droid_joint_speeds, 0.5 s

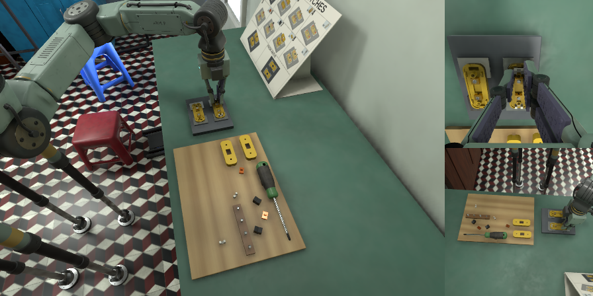R joints -76 98 82 101 -99 -96 57, 683 214 50, 1 0 -100, 99 13 1, 13. Torso joints 547. Camera 650 -358 552, 5 58 -81, 99 -11 -2

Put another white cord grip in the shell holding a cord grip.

[0.00, -0.01, 0.01, 0.01, 0.02, 0.01, 0.00, 0.93, 0.000]
